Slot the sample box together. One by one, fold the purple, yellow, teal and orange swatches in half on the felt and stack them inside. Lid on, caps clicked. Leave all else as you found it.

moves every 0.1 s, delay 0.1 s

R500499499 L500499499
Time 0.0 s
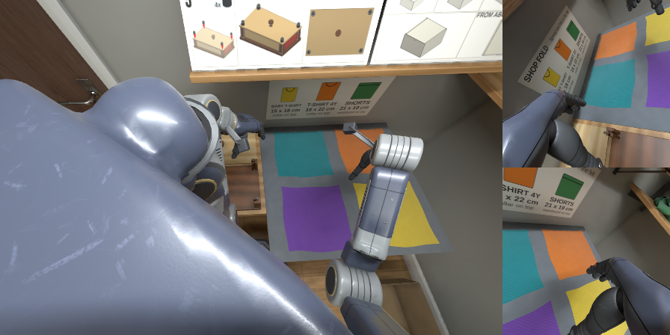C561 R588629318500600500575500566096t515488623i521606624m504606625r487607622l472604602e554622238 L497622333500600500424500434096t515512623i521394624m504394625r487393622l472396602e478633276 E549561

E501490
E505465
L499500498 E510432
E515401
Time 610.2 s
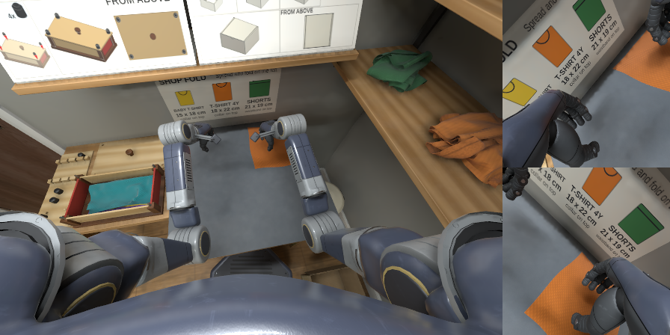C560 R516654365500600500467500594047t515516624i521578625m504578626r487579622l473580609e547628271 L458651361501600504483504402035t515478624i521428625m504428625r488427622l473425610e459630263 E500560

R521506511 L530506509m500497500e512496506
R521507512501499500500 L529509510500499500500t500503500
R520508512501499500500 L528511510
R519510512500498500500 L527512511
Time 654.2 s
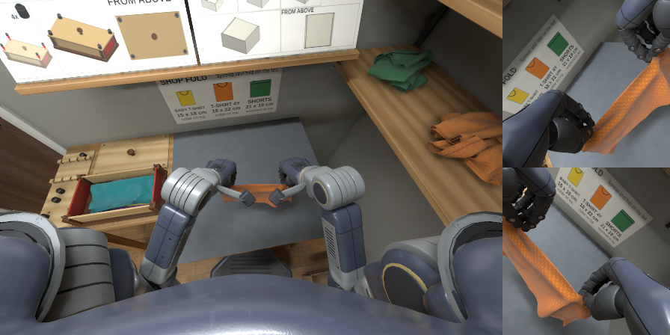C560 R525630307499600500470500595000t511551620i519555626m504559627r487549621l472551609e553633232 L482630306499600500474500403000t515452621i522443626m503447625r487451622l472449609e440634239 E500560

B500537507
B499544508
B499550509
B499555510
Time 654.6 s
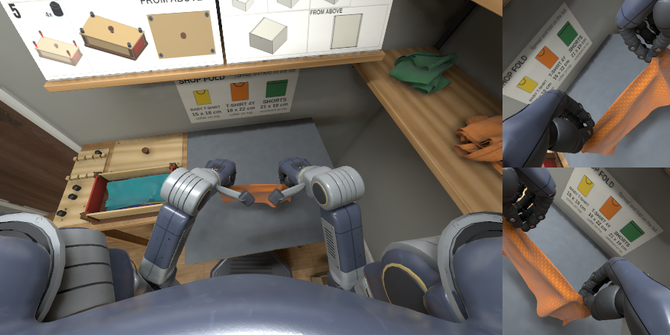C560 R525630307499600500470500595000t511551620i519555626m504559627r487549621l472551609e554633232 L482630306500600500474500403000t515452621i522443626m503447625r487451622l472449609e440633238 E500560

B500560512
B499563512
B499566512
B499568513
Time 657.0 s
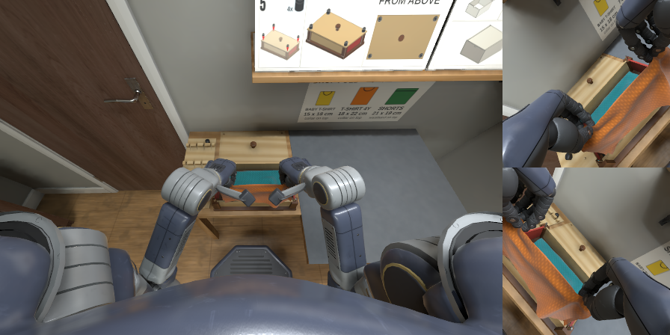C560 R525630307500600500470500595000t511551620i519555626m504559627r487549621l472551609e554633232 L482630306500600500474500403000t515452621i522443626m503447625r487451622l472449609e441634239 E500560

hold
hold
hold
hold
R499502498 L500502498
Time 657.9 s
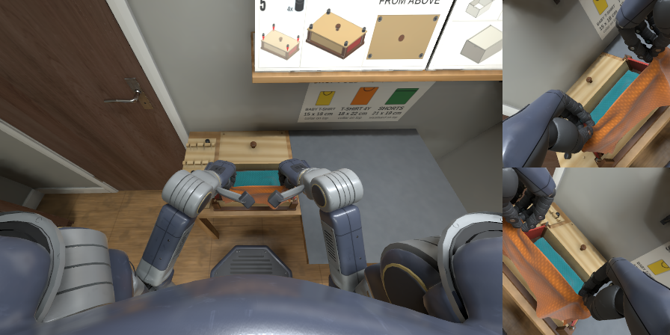C560 R525632306500600500470500595000t511551620i519555626m504559627r487549621l472551609e555632229 L482632305500600500474500403000t515452621i522443626m503447625r487451622l472449609e438633237 E500560

R498510495 L497510496
R498510496 L497510497
R499509496 L498510497
R499510497500501499500 L499510498
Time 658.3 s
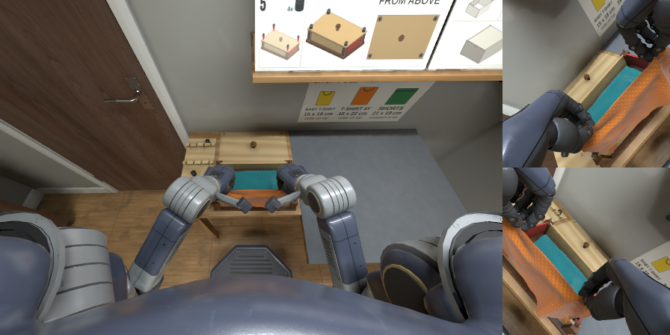C560 R524636305500600500471500596000t511551620i519555626m504559627r487549621l472551609e556631223 L481636304500600500473500404000t515452621i522443626m503447625r487451622l472449609e431632234 E500560

R499510498 L499510498
R499510499 L498510499
R500510499 L498510499
R500510499 L499510499
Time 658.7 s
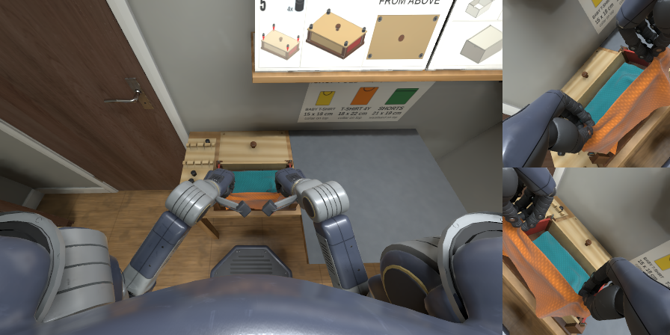C560 R523640304500600500472501596000t511551620i519555626m504559627r487549621l472551609e557630219 L480641304500600500473500404000t515452621i522443626m503447625r487451622l472449609e427630231 E500560

R500510500 L500511500
R500510501 L500510502
R500510502 L499509502
R500509503 L499509503
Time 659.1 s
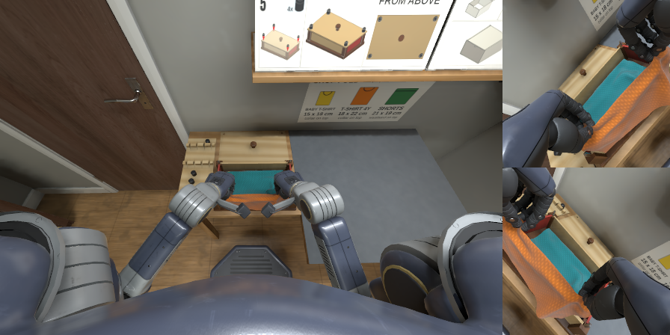C560 R523645305501600500472500596000t511551620i519555626m504559627r487549621l472551609e557628216 L480645305500600500473500404000t515452621i522443626m503447625r487451622l472449609e424629229 E500560

R500509504 L499509504
R500509505 L499508505
R500508506 L500508506
R500507507 L500507507
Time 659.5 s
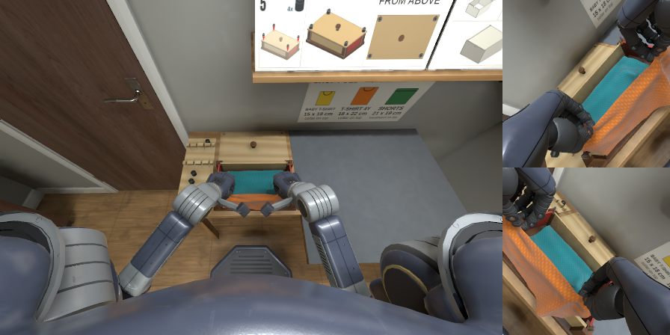C560 R523649307501600500472501596000t511551620i519555626m504559627r487549621l472551609e557628216 L480649306500600500473500404000t515452621i522443626m503447625r487451622l472449609e423628229 E500560

R500506507 L500506507
R501505508 L500505508
R501504508 L500504508
R500504509 L500503509
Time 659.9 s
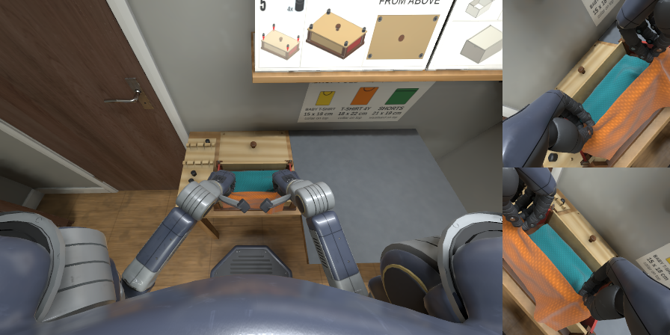C560 R523652310501600500472501596000t511551620i519555626m504559627r487549621l472551609e557629218 L480652310500600500473500404000t515452621i522443626m503447625r487451622l472449609e425629229 E500560

R500503509 L500503509
R501503509 L500503510
R501503509 L500503509
R500503510 L500503509
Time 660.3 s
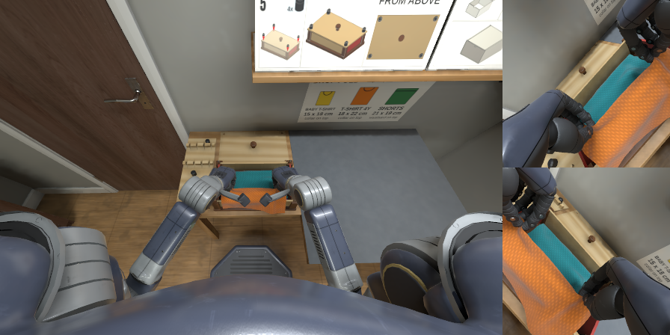C560 R523654314501600500472501596000t511551620i519555626m504559627r487549621l472551609e556631222 L480654314500600500473500404000t515452621i522443626m503447625r487451622l472449609e429631231 E500560

R500503509501500501500 L500503509
R501503509 L500503509501500499500
R501503509502500500500 L500503509503500499500
R501503508504500501500 L499503509504500499500
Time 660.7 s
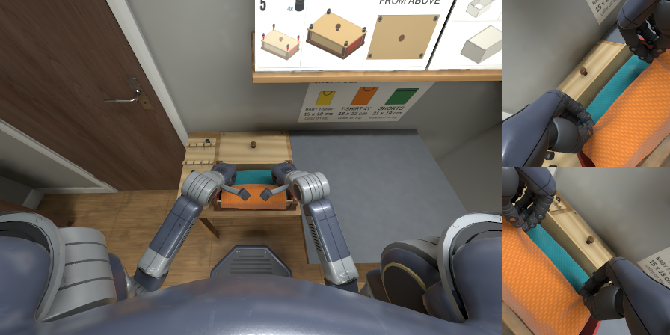C560 R523656319500600500472500596000t511551620i519555626m504559627r487549621l472551609e555632225 L480656319501600500473500404000t515452621i522443626m503447625r487451622l472449609e432632232 E500560

R501503508504500501500 L499504508504500499500
R501503508504500501500 L500504508504500499500
R500503509504500501500 L500503508504500499500
R501504508504500501500 L500503508504500499500
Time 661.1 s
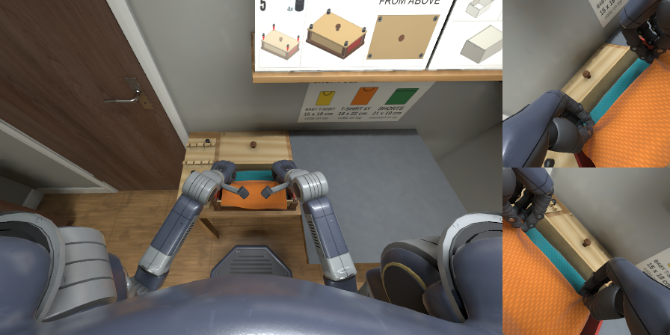C560 R523657323499600505472494596000t511551620i519555626m504559627r487549621l472551609e555632226 L480657323502600506473506404000t515452621i522443626m503447625r487451622l472449609e432632232 E500560

R501504508505500501500 L500504507504500499500
R501504507505500501500 L500504507504500499500
R501504506504500501500 L500504507505500499500
R501504506504500502500 L500504507505500499500
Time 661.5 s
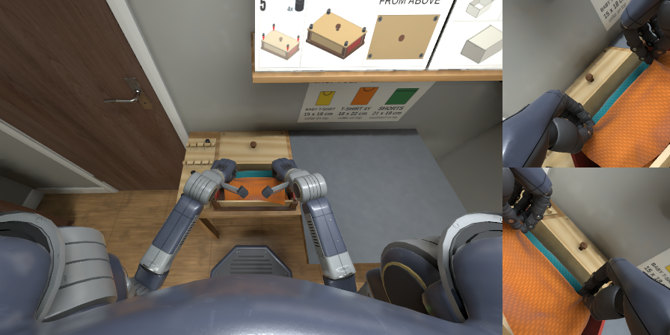C560 R524659327497599512472488595000t511551620i519555626m504559627r487549621l472551609e554632225 L480659327504599511473512404000t515452621i522443626m503447625r487451622l472449609e432631231 E500560

R501504506504500502500 L500504506504500499500
R501505505504500501500m500486493 L500504505504500499500e494499500
R501505505504500501500 L500505505504500499500
R500504505504500501500 L500505504504500499500
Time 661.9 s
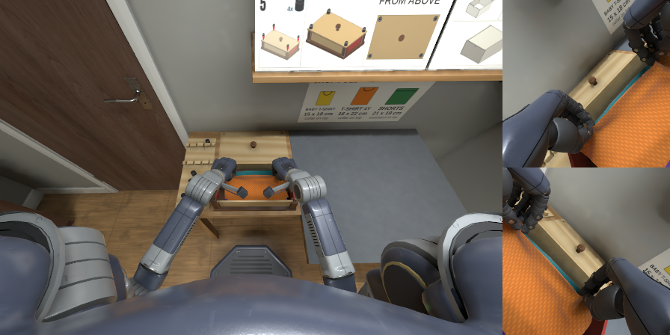C560 R524661331495598517472482594000t511551620i519555626m504559627r487549621l472551609e554631224 L480661330505598518474518405000t515452621i522443626m503447624r487451622l472449609e431631231 E500560

R500504505504500501500 L500504504504500499500
R501505504505500501500 L500505504504500499500
R501505504505500501500 L500505504504500499500
R501505504504500501500 L500504504505500499500
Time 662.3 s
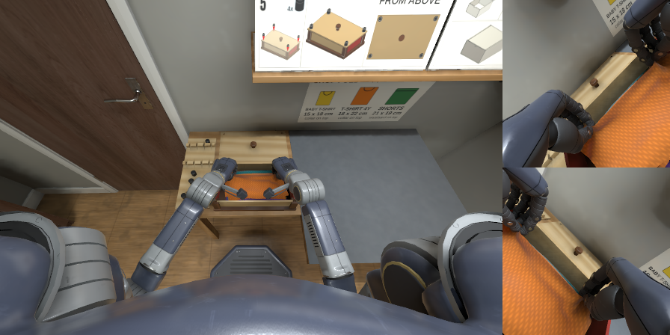C560 R524663333493597523472476593000t510551620i519555626m503558627r487549621l472551609e554631223 L480663333507597523474524407000t515452621i522443626m503447624r487451622l472449609e429631230 E500560

R501504504504500502500 L500504504504500499500
R501504503503500501500 L500504504503500499500
R500503502502500501500 L500503503503500499500
R500501501
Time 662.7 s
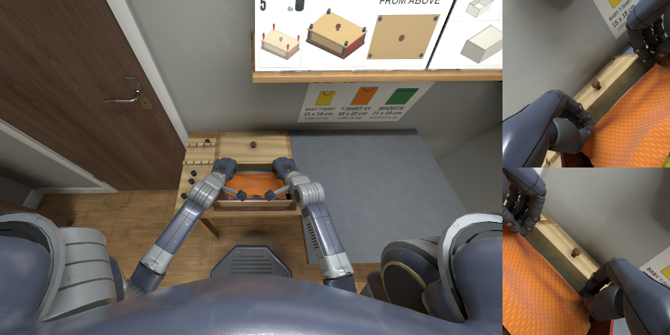C560 R524665336492595529473470592000t510551620i519555626m503558627r487549621l472551609e554631222 L481665335508596528474530408000t515452621i522443626m503447624r487451622l472449609e429630230 E500560

R500500500501500500500
R500499499
hold
hold
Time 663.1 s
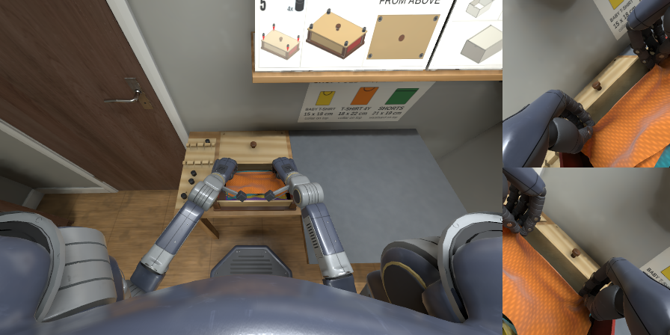C560 R524666336491595530473469591000t510551620i519555626m503558627r487549621l472551609e554631222 L481666336509595530474531409000t515452621i522443626m503447624r487451622l472449609e429630230 E500560

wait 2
R501500499 L500500499
R500501498499500500500 L500501498499499500500
R500503498498500499500 L499503498498499501500
R500503498498500499500 L499504498498500501500
R500503498 L500503498
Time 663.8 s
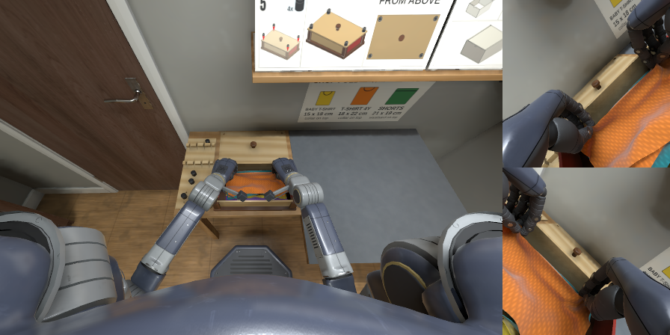C560 R524667336492596528473471592000t510551620i519555626m503558627r487549621l472551609e554631223 L481667335508596528475529408000t515452621i522443626m503447624r487451622l472449609e429630230 E500560

R500502498499500500500 L500502498499500500500
Rt508514493i501485493m502489495r500502500l500502500 Lt503482491i498517493m501506497r500498500l500498500
Rt506499501i502494498m501494497r500506500l500505500 Lt501498499i499508497m501500499r500494500l499495500
Rt505487504i502501499m501498498r500508500l500506500 Lt500509503i499501499m501496501r500492500l500493500
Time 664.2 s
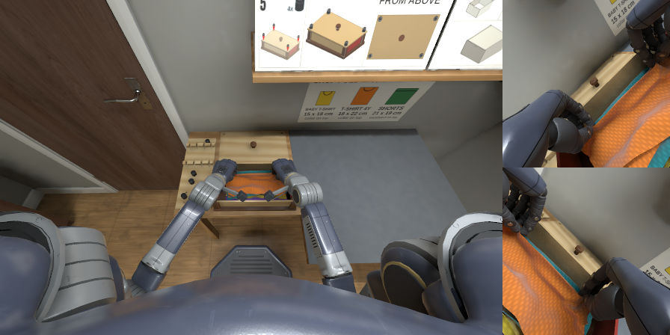C560 R524668335492596526473472592000t510551620i519555626m503558627r487549621l472551609e554631223 L481668335508596527474528407000t515453621i522443626m503447625r487451622l472449609e429630230 E500560

Rt505485505i501502500l500505500 Lt500511503
Rt505484505i500502500l500504500 Lt500511503m501497501l501496500
Rt503489502i500504500m500502499r500504500l500505500 Lt500508501i500497500m500496500r500496500l500495500
R500499500t500496500i500503500m500503500 L501499500t500504500m500497500l500496500
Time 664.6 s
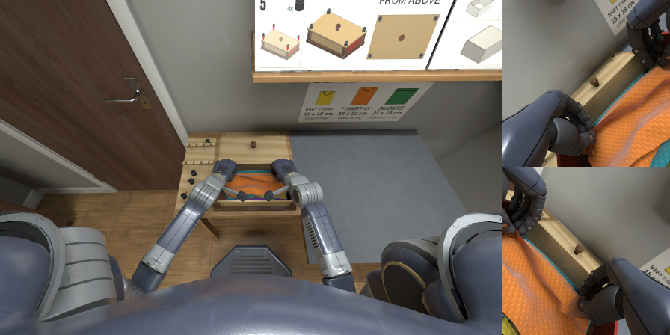C560 R524668335492596527473472592004t515537624i521556625m504557625r487557621l472557609e554631223 L480668335508596527475528407004t515462624i521444625m504443625r487443622l472442609e429630230 E500560

Rt499500500l500503500 Lt500501500
hold
Rt499499500i500502500m500502501r500502500l500503500 L500499499t500502500i500498500m500498500r500497500l500497500
Li500498500
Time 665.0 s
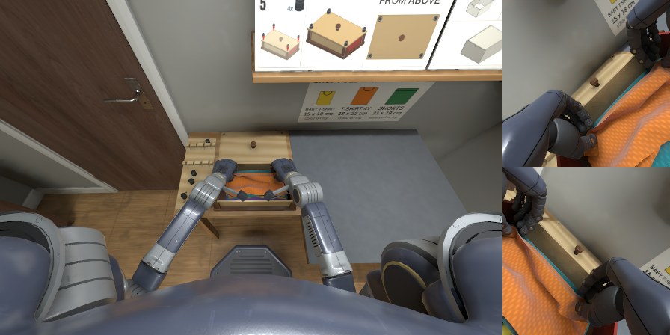C560 R524668335492596526473472592011t515534625i521559625m504559625r487560621l472561609e554631223 L481668335508596527474528407010t515466625i521441625m504441625r487440622l472438609e429631230 E500560

Rm500502500 L500499500r500498500l500498500
R500499500
Rt500497500i500503500m500503500r500503500l500503500 Lt500502500i500497500m500497500r500498500l500498500
Lt500502500
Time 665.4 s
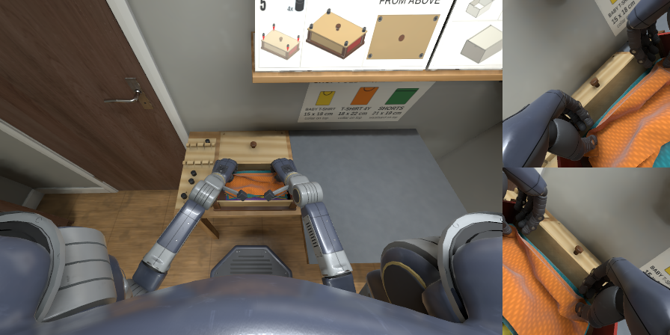C560 R524667336492596527473472592014t515532625i521561625m504561625r487562621l472564609e554631223 L481667335508596527474528407014t515468625i521439625m504439625r487438622l472436609e430631230 E500560

L500499499
hold
Rt500498500i500503500m500503500r500503500l500502500 Lt500503500i500497500m500497500r500497500l500497500
R500499500 L500499500
Li500498500m500498500
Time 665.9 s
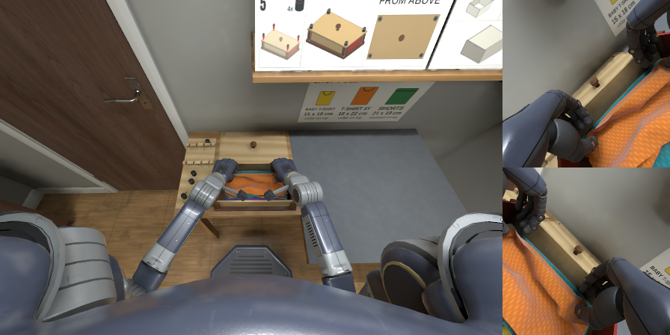C560 R524667336492596527473472592020t515529625i521564625m504564626r487565621l472567609e554631223 L481667335508596527474528407020t515470625i521436625m504436625r487435622l472433609e430631230 E500560

hold
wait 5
R500497499 L500497499
R500494500499500500500 L500495499499500500500
R500492500 L500492500
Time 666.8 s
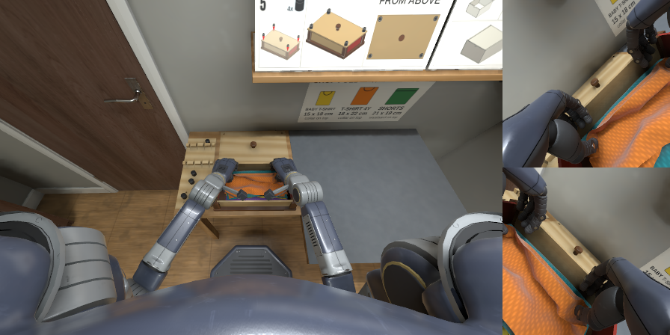C560 R524667336492596526473472592024t515528625i521566625m504567626r487567621l472568609e554631223 L481667336508596527474528407024t515473625i521434625m504434625r487433622l472431609e430631230 E500560

R501490500499500499500 L501489500499500501500
R500489499498500499500 L500489499498500501500
R500489499 L500489499
R500489498498500499500 L500489499498500500500
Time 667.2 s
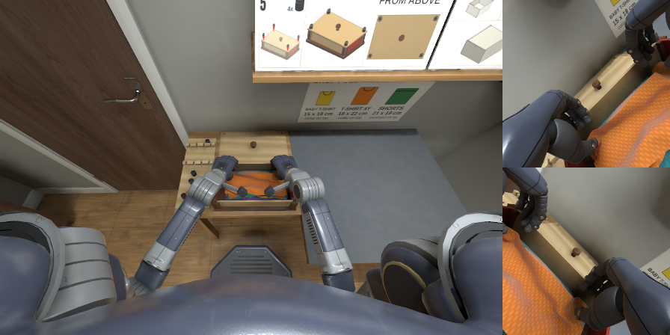C560 R524663336493597524472475593024t515528625i521566625m504567626r487567621l472568609e554632225 L481663336507597524474525407024t515473625i521434625m504434625r487433622l472431609e431631231 E500560

R500489498497500499500 L500489498497500501500
R500489498497500499500 L500489498497500501500
R500490497497500499500 L500489497497500501500
R500489496497500499500 L500489497496500501500
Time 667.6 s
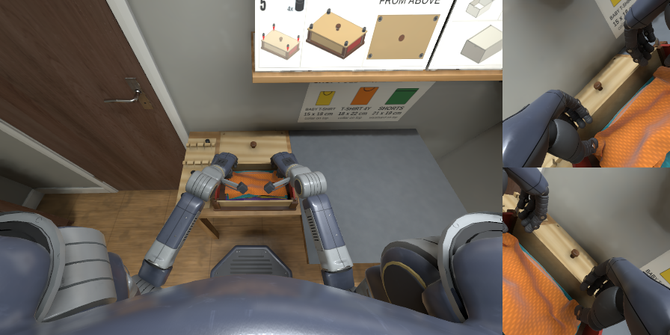C560 R524659335494598521472479594024t515528625i521566625m504567626r487567621l472568609e554632228 L481658335506598521474522406024t515473625i521434625m504434625r487433622l472431609e434632233 E500560

R500489497497500499500 L500489496496500501500
R500489497496500499500 L500490496497500501500
R500490496496500499500 L500490497497500501500
R499489497497500499500 L501489497497500501500
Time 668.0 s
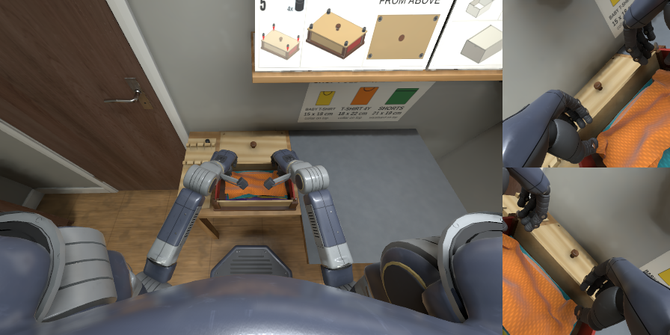C560 R524654334496599516472484595024t515528625i521566625m504567626r487567621l472568609e554633231 L480654334505599516474516405024t515473625i521434625m504434625r487433622l472431609e438633235 E500560

R499490497497500499500 L501489497497500501500
R500491497497500499500 L500491497497500501500
R500493498 L500494498
L500497498499500500500
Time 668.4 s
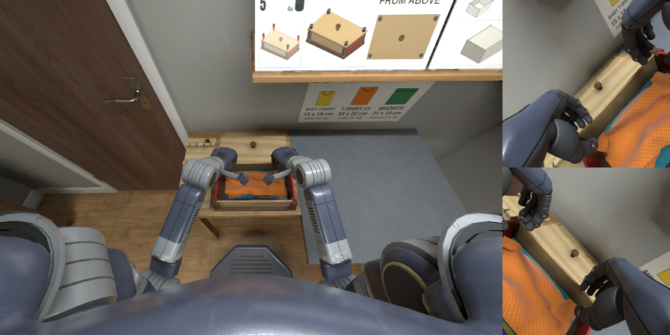C560 R524650333497599511472489595024t515528625i521566625m504567626r487567621l472568609e553633235 L480650333503599511474511404024t515473625i521434625m504434625r487433622l472431609e442633237 E500560

hold
hold
hold
R498499503499500500500t500494500i500505500m500505500r500505500l500505500 L496499500500502500500t500505500i500495500m500495500r500495500l500495500
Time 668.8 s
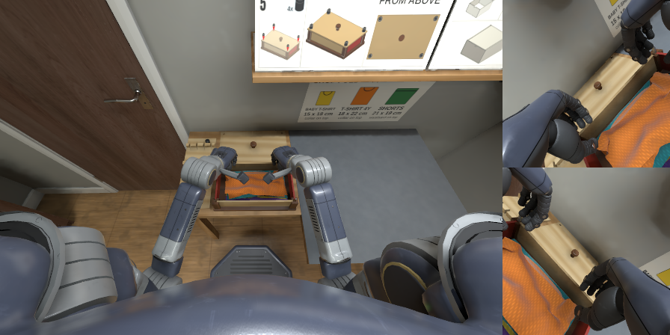C560 R524649333497599510472489595024t515528625i521566625m504567626r487567621l472568609e553633235 L480649332503599510474511404024t515473625i521434625m504434625r487433622l472431609e443634238 E500560

R496499508t500486500i500513500m500513500r500512500l500513500 L491499501499503501500t500508500i500492500m500492500r500492500l500492500
R493500512499500500500r500512500 L485499501498504501500
R491500516499500500500 L481499501498505501500
R491499518498499499500 L480498501498506501500
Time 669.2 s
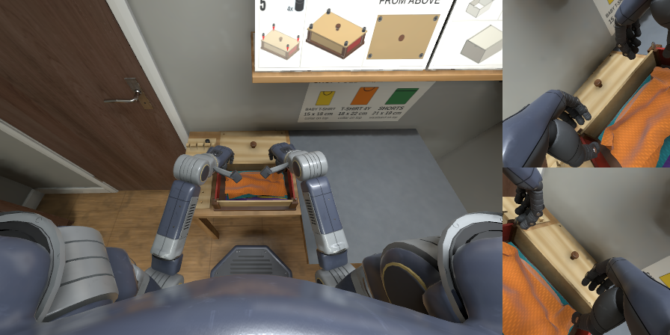C560 R522649337497600509472491595047t515516625i521578625m504578626r487578622l472580609e553634240 L476649333503600508469508405038t515480625i521426625m504426625r487426622l472424609e444634238 E500560

R491499518 L480498501497506501500
R491500517499500500500 L480498502497506501500
R491500517499500500500 L480498502498507501500
R491501517499499499500 L480499501498507501500
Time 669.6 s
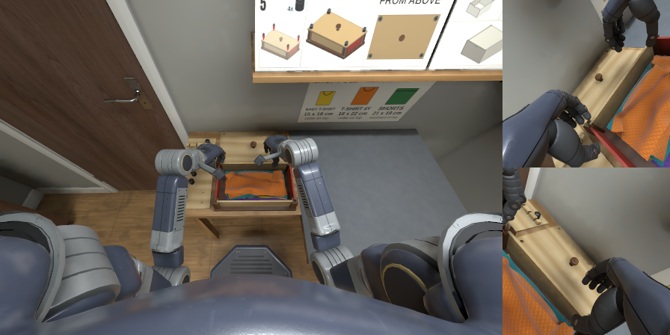C560 R518649345498600506471494595050t515514625i521579625m504580626r487580621l472581609e552634250 L467648334502600504460504409040t515480625i521426625m504426625r487425622l472423609e448634240 E500560

R491502517499499499500 L480500501497506501500
R491503517499500500500 L480500502498506501500
R491503517499500500500 L481500502499507501500
R491504517 L481501502499507501500e514497518
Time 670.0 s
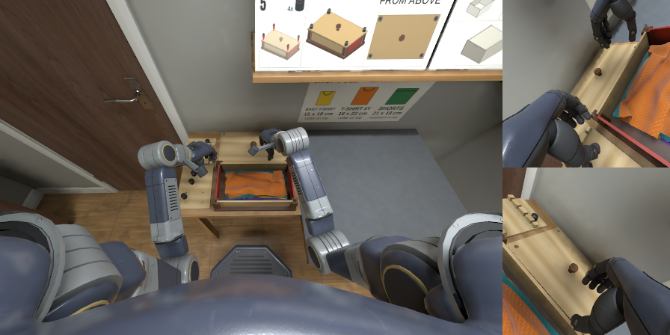C560 R514651353499600504470496595050t515514625i521579625m504580626r487580621l472581609e550632260 L458648335501600501451501413040t515480625i521426625m504426625r487425622l472423609e453634246 E500560

R491504517500499500500 L481502502500507500500e514496519
R492505517499499500500 L482503502500508500500e510496519
R491505517499499500500 L481503503500508501500
R491504516 L481502503500507501500
